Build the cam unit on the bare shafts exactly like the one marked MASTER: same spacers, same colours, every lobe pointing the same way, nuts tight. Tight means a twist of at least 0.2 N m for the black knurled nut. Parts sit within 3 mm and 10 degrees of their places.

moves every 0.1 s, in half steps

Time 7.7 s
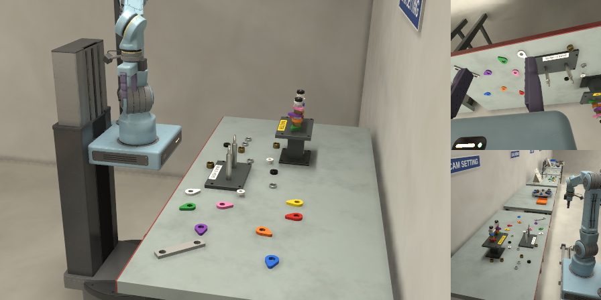C522 R428621672500600500521500598072e419552752

hold
B500496500
B500485500
B500471500
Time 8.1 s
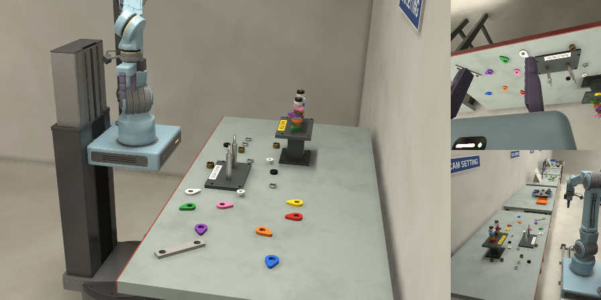C522 R428621669500600500521500598072e419552750

B500458500
B500449500
B500443500
B500442500
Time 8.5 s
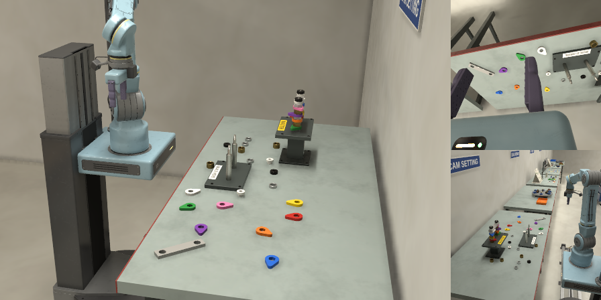C522 R423621646500600500521500598072e414552729

B500446500
B500454500
B500465500
B500478500
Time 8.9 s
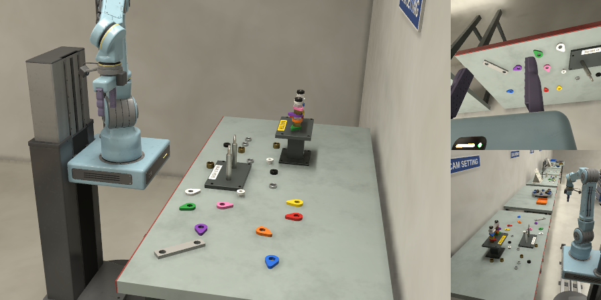C522 R419621628500600500521500598072e410552709

B500492500
hold
hold
hold
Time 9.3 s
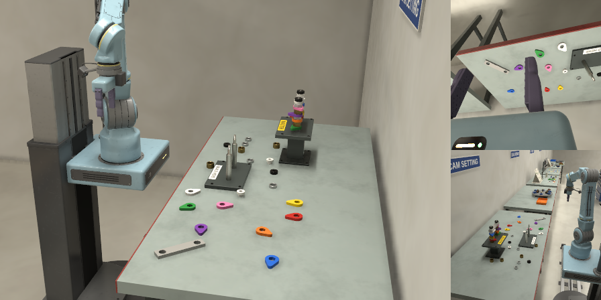C522 R419621627500600500521500598072e410552707

hold
R502500504500498500469
R519502521500492503500
R538502543501484506500
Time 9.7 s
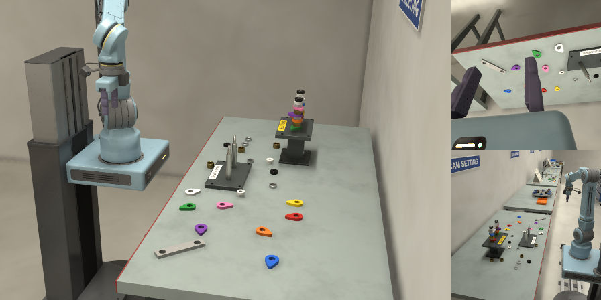C522 R422621630498600500516500599053e410552709

R554496562501478508500
R561488572500472510500
R565478577501468513500
R563472576501468513500
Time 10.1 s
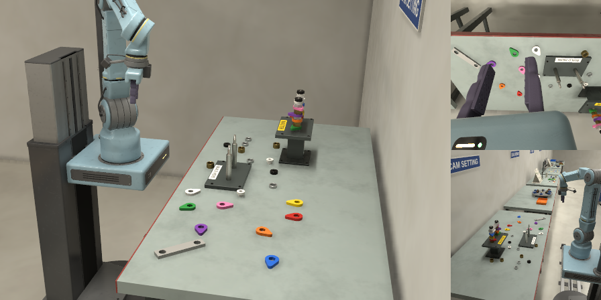C522 R436618646490599499495500600041e407551719

R566470576499466512500
R565470577499464512500
R563468576498464513500
R563468573496464512500
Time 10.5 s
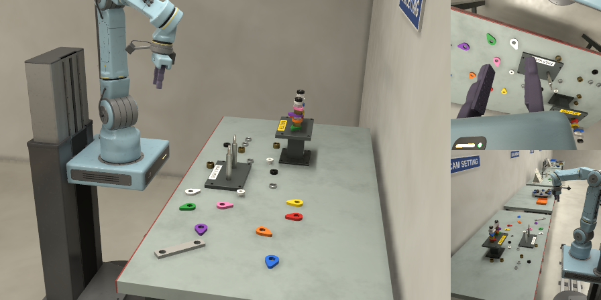C522 R450611662481598493468500595041e404551726

R567470574496462512500
R565472573496464512500
R567474574493462512500
R565476573492462511500
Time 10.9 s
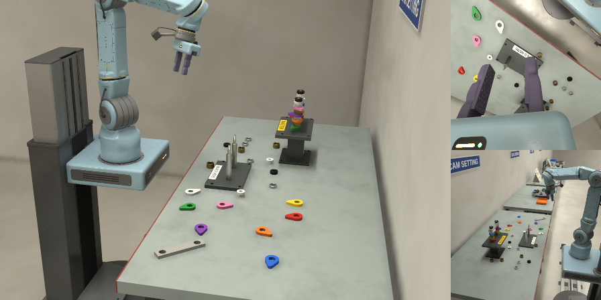C522 R464605679476595482442501582041e404552727

R565482573493464510500
R570486574493464510500
R570492574491462508500
R571496575490462510500
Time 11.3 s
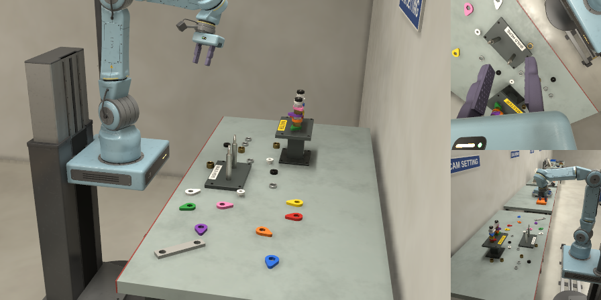C522 R480602695476592469422500562041e410551724

R570502574490464507500
R571510572490464507500
R570516574488464506500
R571524572489464504500
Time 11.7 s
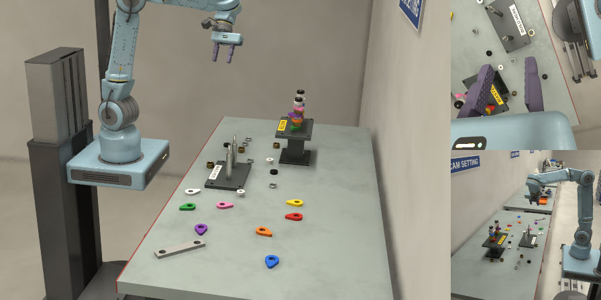C522 R495604711481587455408500538041e422553720

R569530568490466503500
R569536568490468503500
R569544568488468503500e585524496
R565548563489472502500
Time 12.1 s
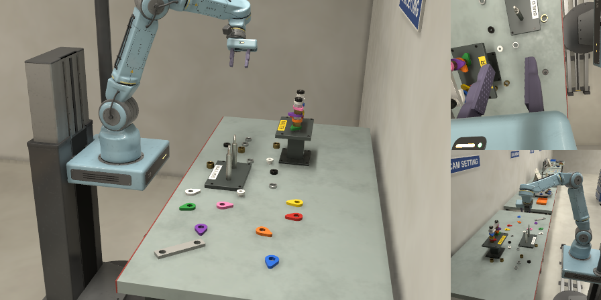C522 R510613726492583445401500515041e440557719

R565556560493478500500
R564562562497488500500
R561566559500494500500
R560570557
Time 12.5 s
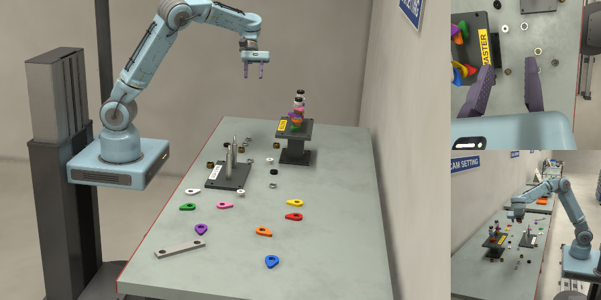C522 R524627740496582442400500506041e458565722

R557572554
R556578552
R553582546e574564527
R550582544e567566527
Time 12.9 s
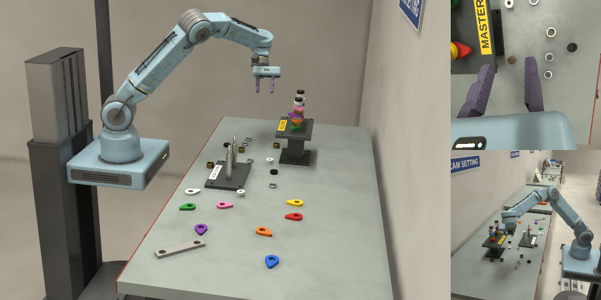C522 R536644751496582442400500506041e475578729

R548588540e563568529
R546590536e557570530
R541592528e553570526
R538596523e548570523
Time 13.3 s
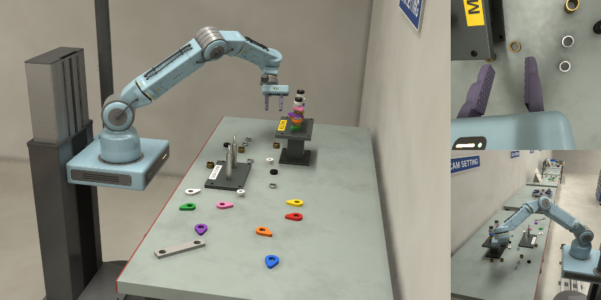C522 R545664758496582442400500506041e488594735

R532592511e539564514
R524584501e534556505
R515566493e525540496
R506548489e516526492
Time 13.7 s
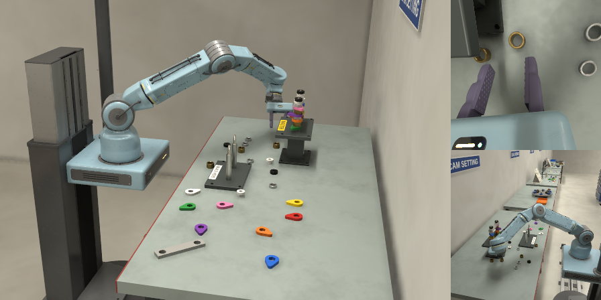C522 R550681758496582442400500506041e496606737

R502526491
hold
hold
R500500500
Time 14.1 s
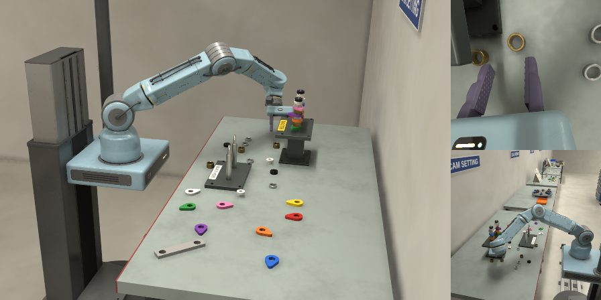C522 R550683757496582443400500506041e496607736

R498500499500498500500
R485490494497488500500
R468482489494476501500
R449480485491464498500
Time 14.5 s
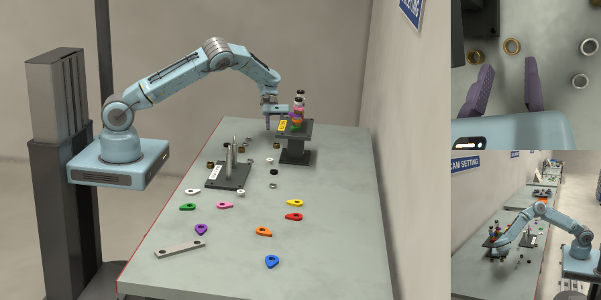C522 R545681755504580440400500494041e494603734

R436484483490454497500
R455486477490448497500e465444470
R498494469490450497500e480468470
R538506466488450496500e493488475
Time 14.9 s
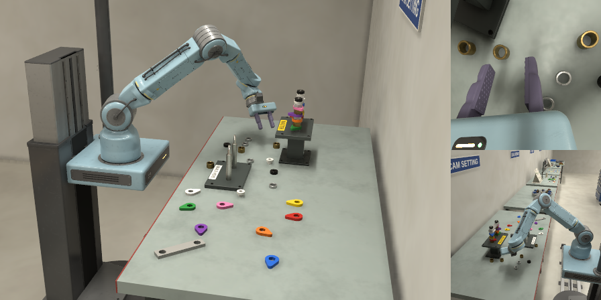C522 R540679750529575440410500457041e487591728

R562512473489450494500e504502478
R557516483491460496500e509510482
R537518490495474496500
R518512496500486497500
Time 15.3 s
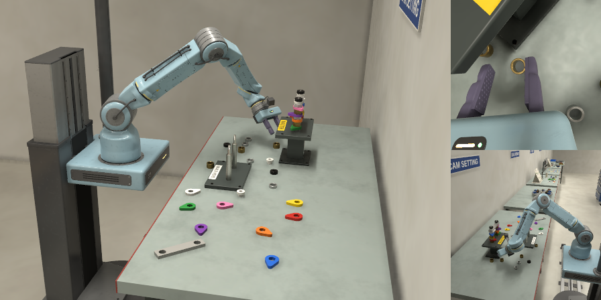C522 R550682746546571446424500435041e488592724

hold
R502502501500500500500
R499500502
R500500500
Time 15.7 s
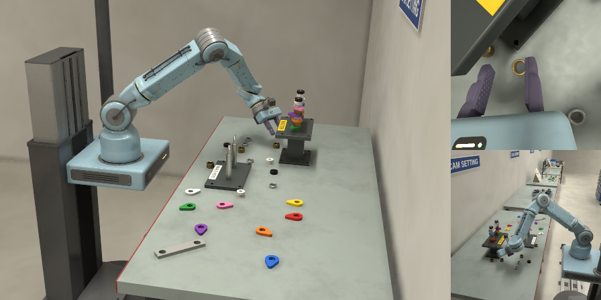C522 R550682746547571447425500434041e489593724

R501510498
R503530500
R502542501
R502540501
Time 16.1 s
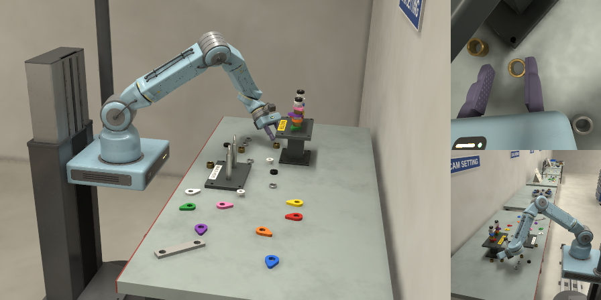C522 R551689746547571447425500434041e491596725

R500532500
R502522501
R502514501
R503508502500500500477
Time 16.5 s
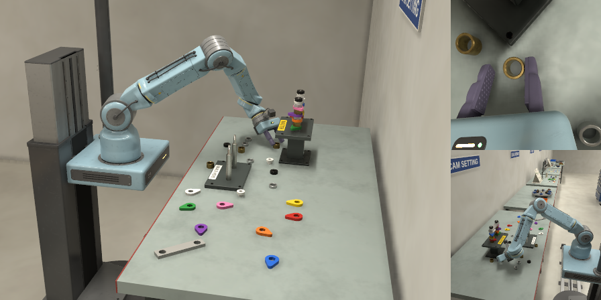C522 R551693747547571447425500434041e493600726

R503504502
hold
hold
hold
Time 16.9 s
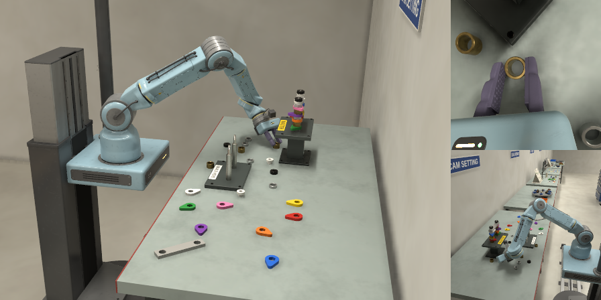C522 R551694747547571447425500434026e494600726

R499472502
R496444499500504500500e479466492
R475430494500516500490e472456494
R452430484500530500500e466452500
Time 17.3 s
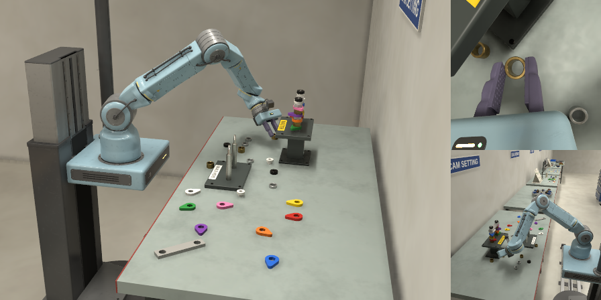C522 R548682746542571443420500440026e490594725

R429432478500540500500e460450500
R418440470500546500500e460452498
R413446463500550500500e459454492
R415450457499552502500e461458486
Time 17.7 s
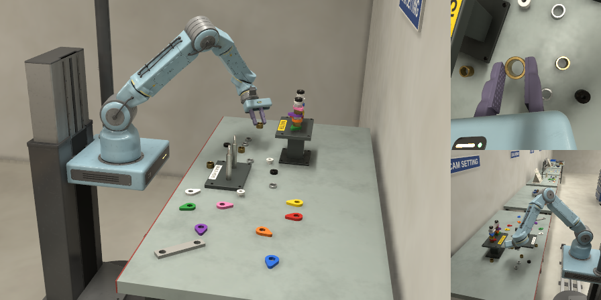C522 R530669739521571432404501470026e481583724

R419452448499554502500
R425454440500556500500
R432456430500556500500
R441460422499554502500
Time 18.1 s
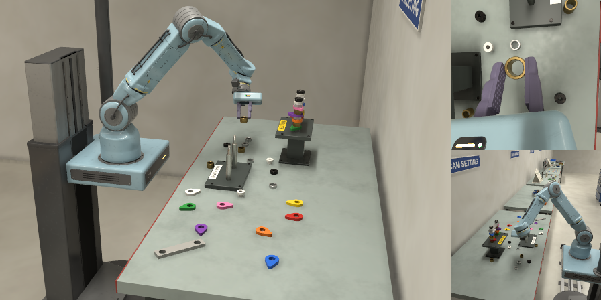C522 R515659726493571430401500510026e471574718

R454466417499552502500e469478455
R465470410500552500500
R477478403500550500500
R486486405500548500500
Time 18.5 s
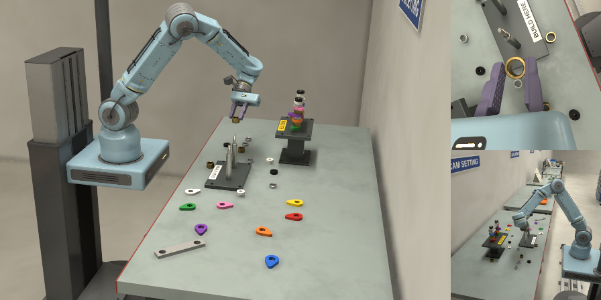C522 R508653706467571437412500547026e465570709

R492500412500542500500
R497510426500534500500
R500518453500522500500
R501518478500512500500
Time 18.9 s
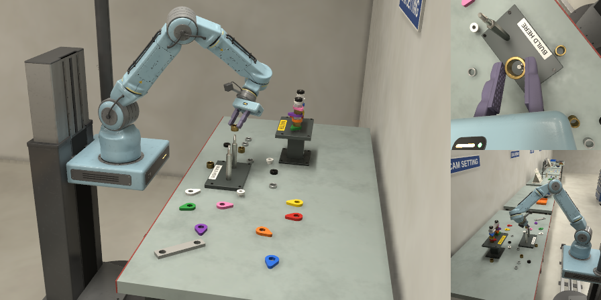C522 R507656692454571446424500565026e466572701

R501512496
hold
hold
hold
hold
